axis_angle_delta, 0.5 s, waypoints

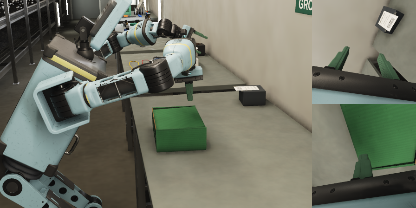R 544 -73 154, 8 3 -100, -100 6 -8, 0. L 694 385 291, 90 4 -44, -43 -6 -90, 69. Base. Camera 225 -1731 635, 10 95 -29, 99 -12 -3

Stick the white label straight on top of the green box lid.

right position: 0.0 0.0 0.0
left position: 2.4 -1.5 -2.6; rotation: 0.86 0.11 -0.49 38.0
base: 0.0 0.0 0.0
